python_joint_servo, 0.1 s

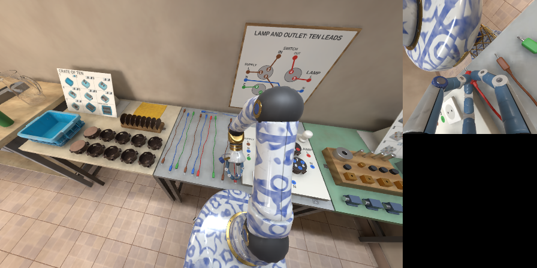R joints -12 34 1 119 -2 67 0, 291 48 54, -63 -17 -76, 74 19 -65, 4, tips 0 -5 142, 12 3 145, -11 3 145. Torso joints 518. Base. Head 12 52. Camera 15 166 716, 61 12 -78, 20 -98 0
arm.servo_j([-0.217, 0.595, 0.014, 2.077, -0.031, 1.177, 0.000])
arm.gripper.move(0.004)
arm.move_thumb(0.000, -0.005, 0.142)
arm.move_index(0.012, 0.003, 0.145)
arm.move_middle(-0.011, 0.003, 0.145)
torso.move(0.518)
base.move(0.000, 0.000, 0.000)
head.move(0.202, 0.900)

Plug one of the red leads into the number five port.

arm.servo_j([-0.198, 0.416, 0.029, 2.110, -0.026, 1.245, -0.053])
arm.gripper.move(0.006)
arm.move_thumb(0.000, 0.004, 0.137)
arm.move_index(-0.013, -0.007, 0.128)
arm.move_middle(0.013, -0.006, 0.129)
